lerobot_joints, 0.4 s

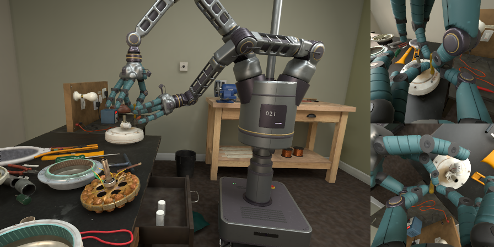R joints 45 25 -24 99 2 39 -41, 310 -802 333, -1 0 -100, 90 -43 -1, 23, tips 0 -27 232, 37 154 215, 0 25 234, -37 152 216. L joints -57 101 28 79 11 -64 47, 303 -794 294, 50 -84 -22, -86 -51 -1, 10, tips 0 21 232, 37 -125 232, 0 -17 234, -37 -125 232. Torso joints 156. Camera 1490 -345 496, -97 -13 -21, -14 99 4
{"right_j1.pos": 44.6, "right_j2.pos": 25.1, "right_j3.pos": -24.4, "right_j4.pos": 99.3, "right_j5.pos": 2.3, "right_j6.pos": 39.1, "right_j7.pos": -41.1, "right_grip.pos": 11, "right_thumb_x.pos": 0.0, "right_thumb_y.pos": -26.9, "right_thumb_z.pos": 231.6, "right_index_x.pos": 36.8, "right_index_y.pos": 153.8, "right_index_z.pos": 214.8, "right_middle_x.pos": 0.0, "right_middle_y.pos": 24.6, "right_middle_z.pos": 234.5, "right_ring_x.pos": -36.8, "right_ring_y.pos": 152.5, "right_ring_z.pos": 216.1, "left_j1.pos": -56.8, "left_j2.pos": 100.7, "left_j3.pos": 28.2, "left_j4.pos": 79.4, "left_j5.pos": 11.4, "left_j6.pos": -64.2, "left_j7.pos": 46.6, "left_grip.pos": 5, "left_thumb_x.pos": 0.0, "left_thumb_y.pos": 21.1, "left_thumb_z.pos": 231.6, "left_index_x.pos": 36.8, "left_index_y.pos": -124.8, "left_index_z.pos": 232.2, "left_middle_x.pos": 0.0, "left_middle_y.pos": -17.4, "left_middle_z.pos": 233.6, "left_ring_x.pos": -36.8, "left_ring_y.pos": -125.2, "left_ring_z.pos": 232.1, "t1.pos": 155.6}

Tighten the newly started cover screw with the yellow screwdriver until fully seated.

{"right_j1.pos": 49.1, "right_j2.pos": 24.5, "right_j3.pos": -18.6, "right_j4.pos": 99.1, "right_j5.pos": -2.0, "right_j6.pos": 39.2, "right_j7.pos": -61.3, "right_grip.pos": 12, "right_thumb_x.pos": 0.0, "right_thumb_y.pos": -27.7, "right_thumb_z.pos": 231.6, "right_index_x.pos": 36.9, "right_index_y.pos": 162.5, "right_index_z.pos": 208.5, "right_middle_x.pos": 0.0, "right_middle_y.pos": 25.1, "right_middle_z.pos": 234.6, "right_ring_x.pos": -36.9, "right_ring_y.pos": 162.1, "right_ring_z.pos": 208.3, "left_j1.pos": -56.7, "left_j2.pos": 100.7, "left_j3.pos": 28.1, "left_j4.pos": 79.5, "left_j5.pos": 11.4, "left_j6.pos": -64.3, "left_j7.pos": 46.7, "left_grip.pos": 0, "left_thumb_x.pos": 0.0, "left_thumb_y.pos": 9.6, "left_thumb_z.pos": 227.2, "left_index_x.pos": 36.9, "left_index_y.pos": -124.5, "left_index_z.pos": 232.3, "left_middle_x.pos": 0.0, "left_middle_y.pos": -2.3, "left_middle_z.pos": 227.3, "left_ring_x.pos": -36.9, "left_ring_y.pos": -124.8, "left_ring_z.pos": 232.3, "t1.pos": 155.5}
